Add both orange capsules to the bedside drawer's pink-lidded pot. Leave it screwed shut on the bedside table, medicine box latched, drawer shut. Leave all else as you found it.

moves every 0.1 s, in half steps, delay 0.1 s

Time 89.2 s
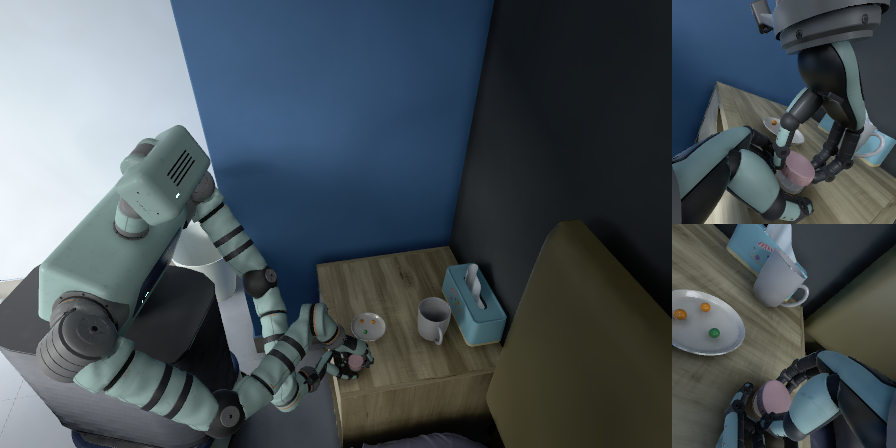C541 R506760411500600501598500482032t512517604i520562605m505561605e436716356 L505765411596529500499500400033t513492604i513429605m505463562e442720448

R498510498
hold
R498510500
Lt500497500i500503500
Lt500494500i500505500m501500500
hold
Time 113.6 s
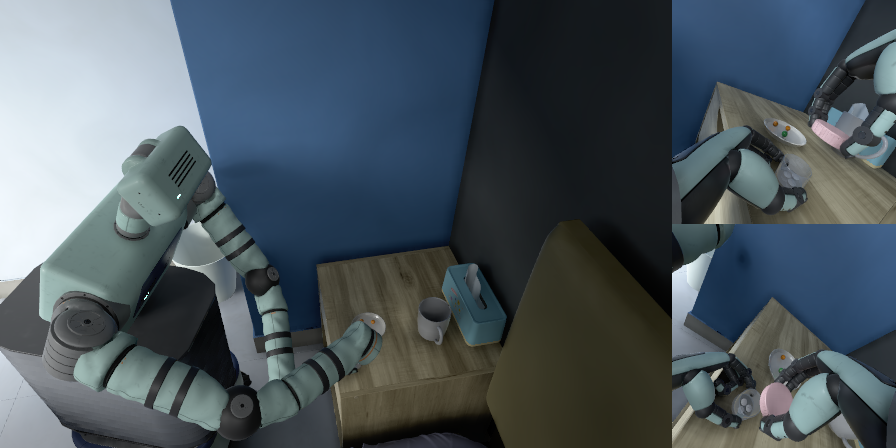C541 R508747411500600500517500599034t511515605i521561605m505562605e450691343 L504765413596529499499500400019t513482604i513438605m506462553e443721450

R516466486500552500500t502512498i499494499e502464473 Lt500503500i500498500
R516464486500552500500 L498490502t500506500i500495500m500500502
R516466486502550500500 L494472503t500510500i500492500
R514470488502546500500 L493454505501502504500t500496500i500503500m500501510
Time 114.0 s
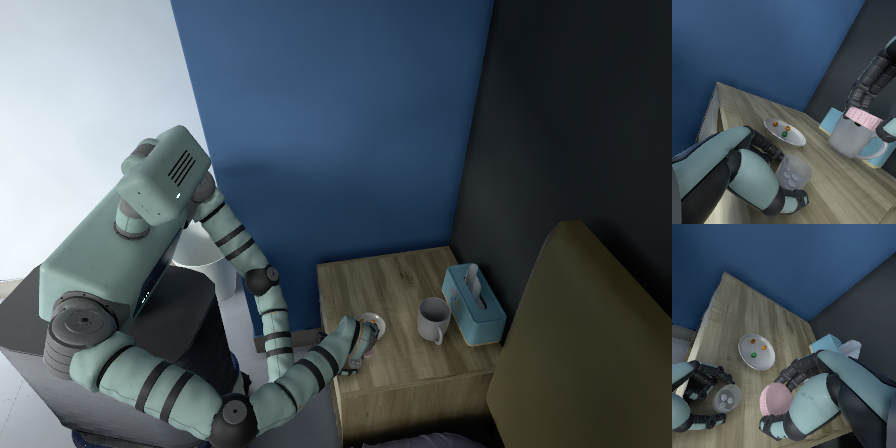C541 R512740407500600500555500584034t512515605i521561605m505562605e450683336 L504764413596529499499500400024t512485605i513435605m506462553e443721450

R511476492500536500500 L501448522500506512500t500492500i500511500e544486556
R507480495498526500500 L510452545499506520500t500487500e539494577
R502488498 L516470572499494524500t500497500i500502500e505518578
R498494498500504500500 L518488596499480522500t501493499i501505499m500500499e471538567
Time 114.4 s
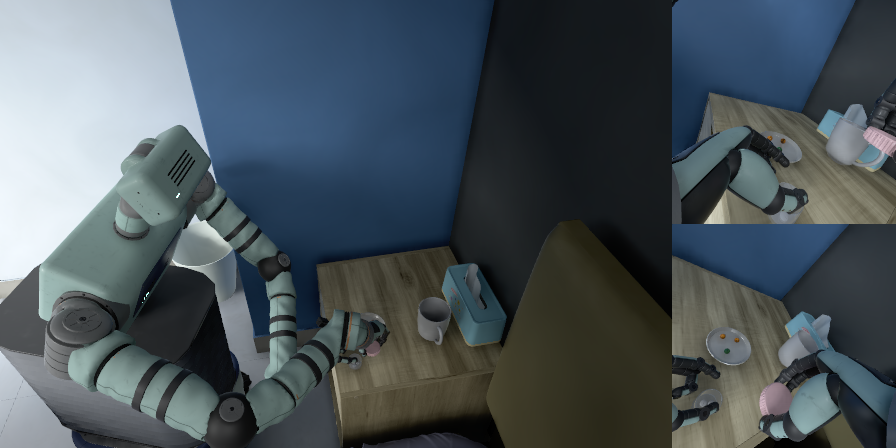C541 R515735405500600500576500565034t512515605i520561605m505562605e451678334 L505755417592538496496499400017t513481605i513441605m506464562e451719463

R498496500 L518496600501474520500t500497500i500504500m499500500e457542551
L515498595501476518500t500497499i500505499e456536534
L511500575500480514500t499500500i499500500e464526519
L508498553501486510500t500499500i500501500e477516507
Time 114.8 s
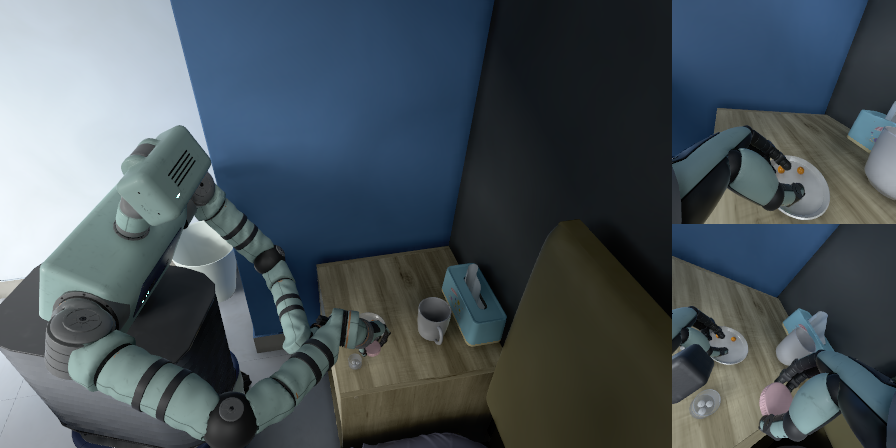C541 R515734405500600501577500564034t512515605i520561605m505562605e451678334 L509755440583555511514499401009t513476604i513445605m505464562e441728476

L502498528t501495499i501505499m500500499e490506501
Lt501500500i500499500m501500500
L498496502500498500500t500496499i500504499m500500499
Lt499502501i499498501m500500501
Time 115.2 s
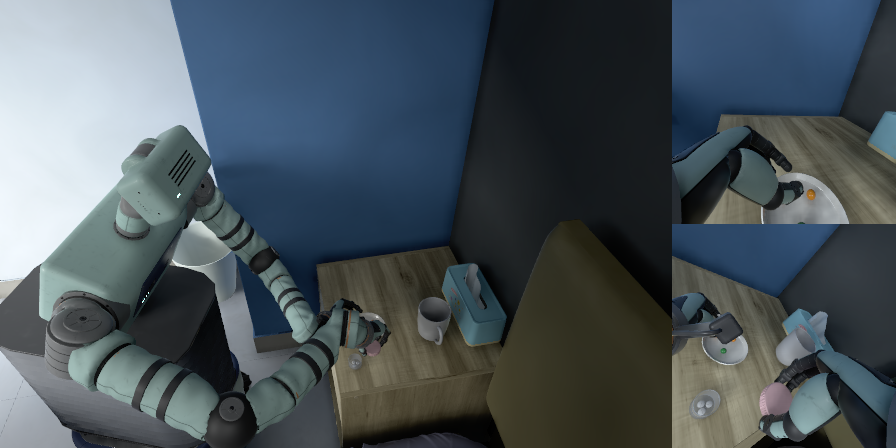C541 R515734405500600501577500564034t512515605i520561605m505562605e451678334 L510755445581557515518500402007t513474604i513446605m505464562e440729477

Lt500498500i500502500m499500500
Lt501494499i501505499m500500498
Lt500502500i500499500m500500501
Lm500500501
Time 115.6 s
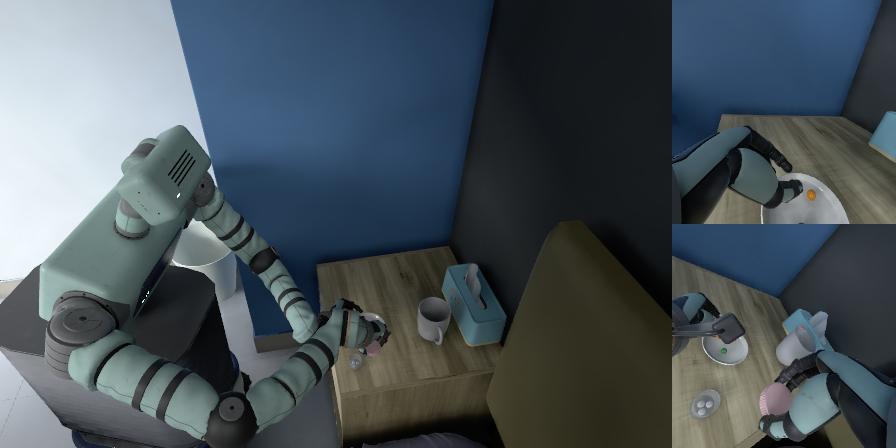C541 R515734405500600500577500564034t512515605i520561605m505562605e451678334 L510756446580558515519500402002t513471604i514449604m505464561e440729476

L496496499
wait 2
L498494500
hold
L504500499500496500500
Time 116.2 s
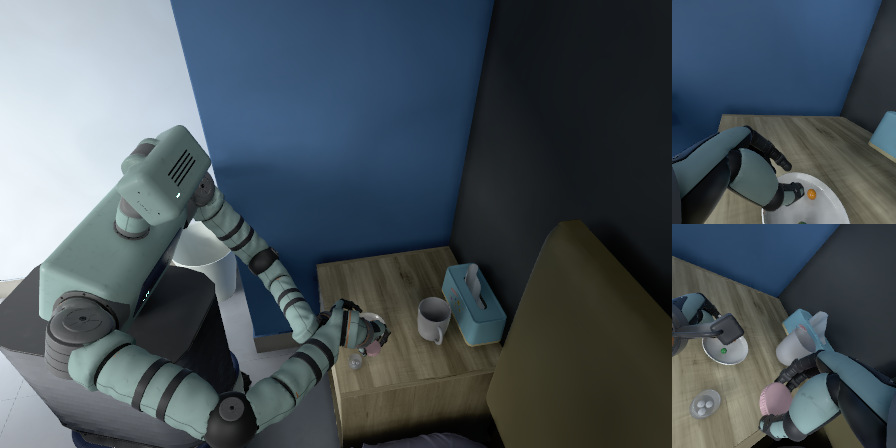C541 R515734405500600500577500564034t512515605i520561605m505562605e451678334 L510756445580558515519500402009t513476604i513446605m505464563e439730476

L514506498500488502500e512492468
L522512495499484506500
L525514494499482506500
L522512497499486504500
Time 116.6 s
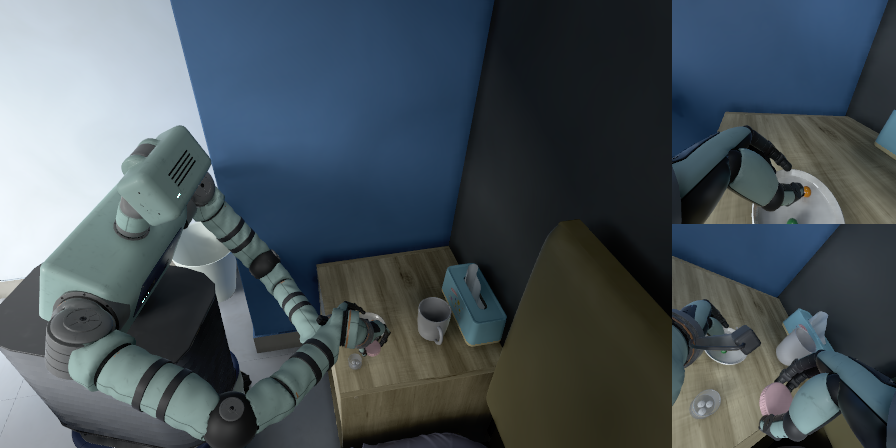C541 R516734405500600500577500564034t512515605i520561605m505562605e451678334 L514758445577560523528500404009t513476604i513446605m505464563e444726468

L514512500498492502500
L510510503
L509510505
L505506503
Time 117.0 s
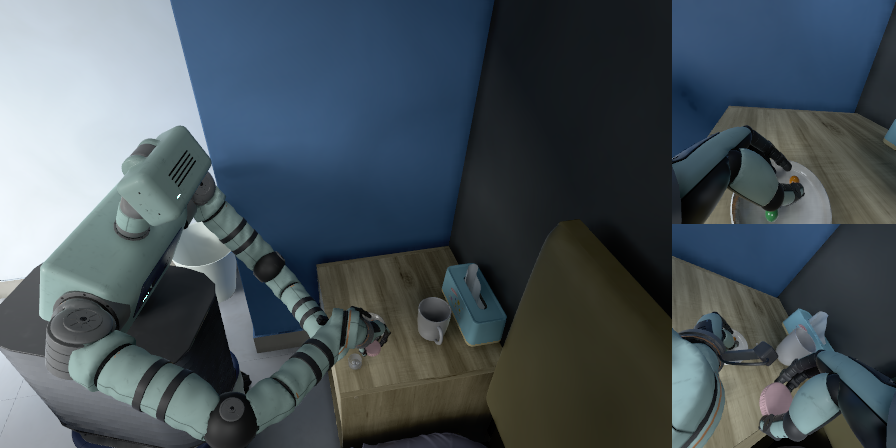C541 R515734405500600500577500564034t512515605i520561605m505562605e451678334 L518762445575561527534500406009t513476604i513446605m505464563e446724465

L500500502
hold
hold
Lt500496500i500504500
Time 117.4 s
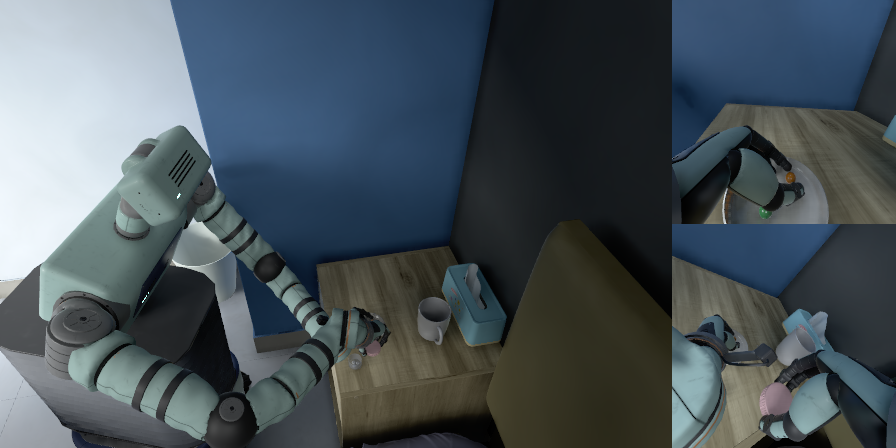C541 R515734405500600500577500564034t512515605i520561605m505562605e451678334 L519763445575561526533500406009t513476604i513446605m505464563e446724464

hold
hold
Lt499496500i500504500
Li500504500
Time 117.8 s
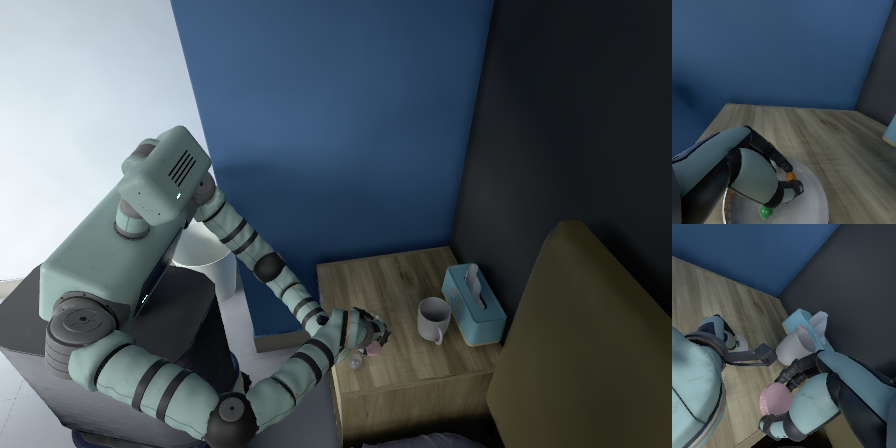C541 R515734405500600501577500564034t512515605i520561605m505562605e451678334 L519763445575561526533500406004t513473604i513449605m505464562e446724464

Lt499498500i500503500
Li500502499m500500499
Lm500500498
hold
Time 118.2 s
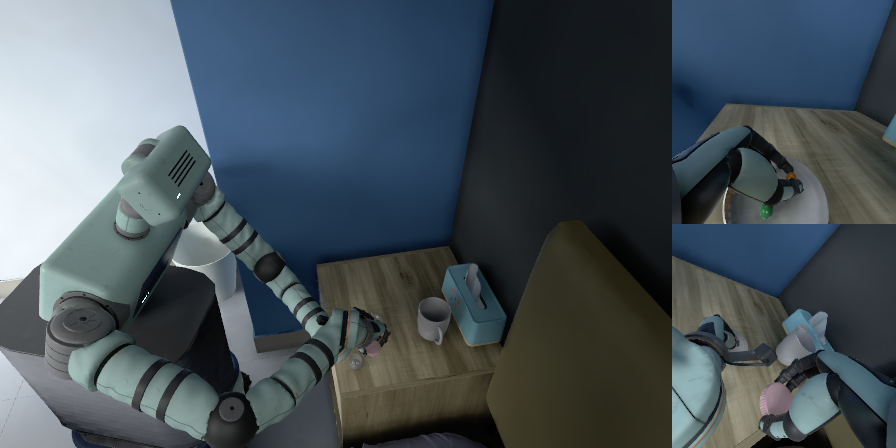C541 R515734405500600501577500564034t512515605i520561605m505562605e451678334 L519763445575561526533500406003t513472605i513450606m505464562e446724464

Lm500500498
Ri498494499m501495499
hold
hold
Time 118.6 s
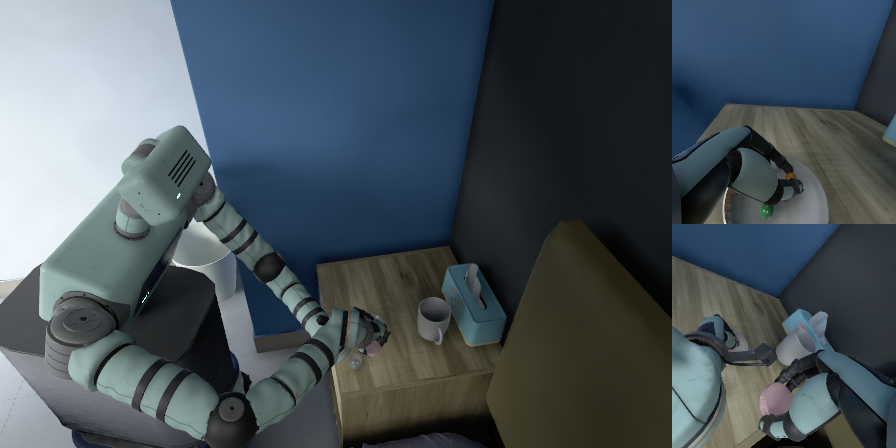C541 R515734405500600501577500564034t512515605i520561606m505563605e451678334 L519763445575561526533500406003t513472605i513450605m505463560e446724464

hold
hold
hold
hold
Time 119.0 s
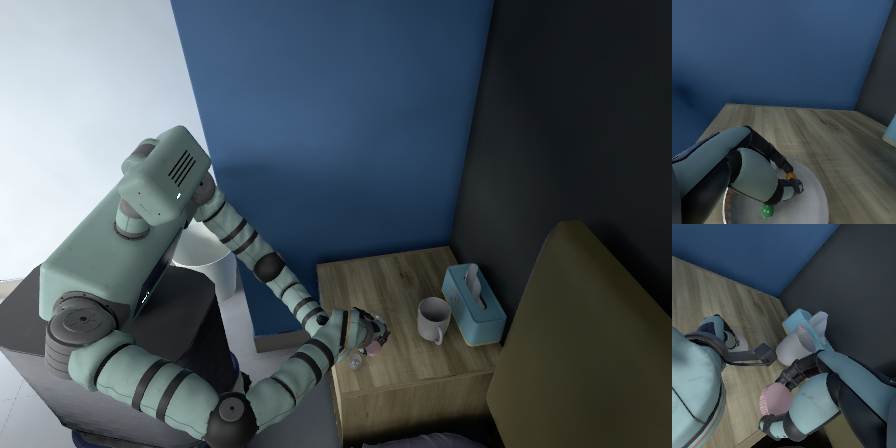C541 R515734405500600500577500564035t512515605i520562606m506563606e451678334 L519763445575561526533500406003t513472605i513450605m505463560e446724464

hold
hold
hold
L490478499
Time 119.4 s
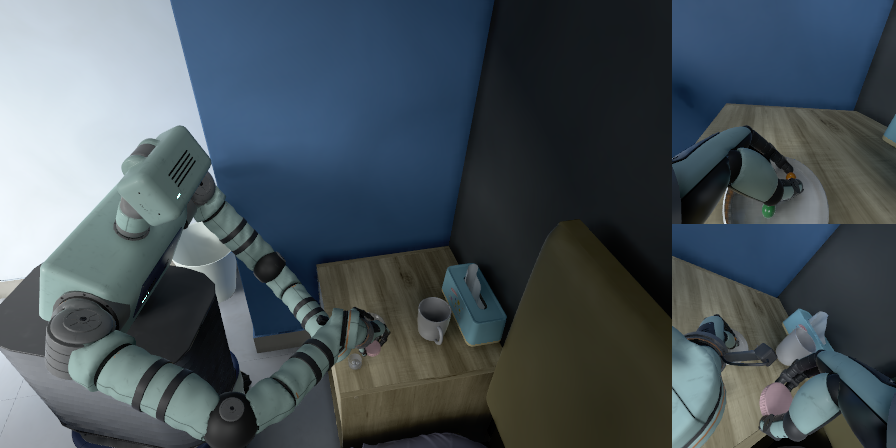C541 R515734405500600500577500564035t512515605i520562606m506563606e451678334 L519763445575561526533500406003t513472605i513450605m505463560e446724464

L483460496500506498500
L476456489501518494500t500497499i500502500m500500499
L469462480503530492500
L465474452503532492500
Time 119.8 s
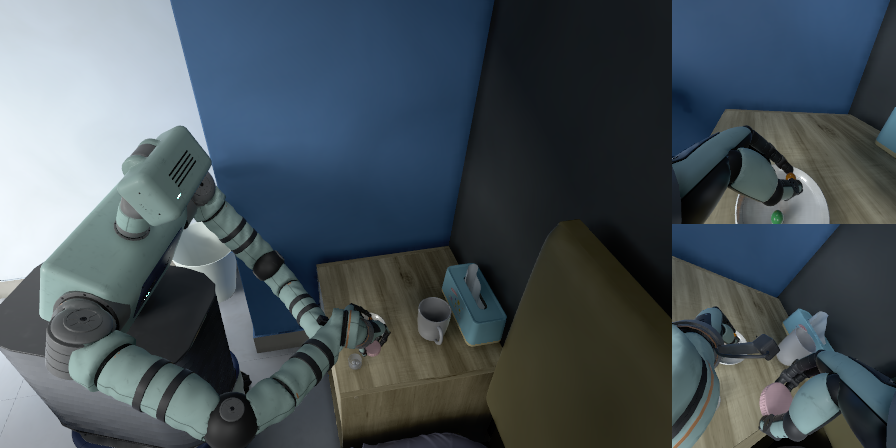C541 R516734405500600501577500564035t512515605i520562606m506563606e451678334 L516757444577560521527499404003t513472605i513450605m505463560e444726469

L465486424503530492500
L465490412503528494500
L468492414501526496500e495496464
L471494425499522496500e500492470
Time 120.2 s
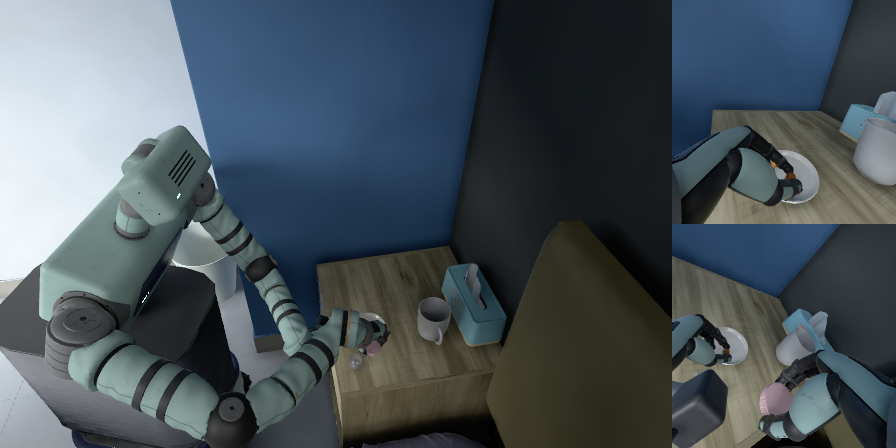C541 R515734405500600501577500564035t512515605i520562606m506563606e451678334 L509754428583555503504500400002t513472604i513450606m505463559e438729467

L478496441499518496500e500494474
L484502460500512498500
L491512479498508498500
L495518493
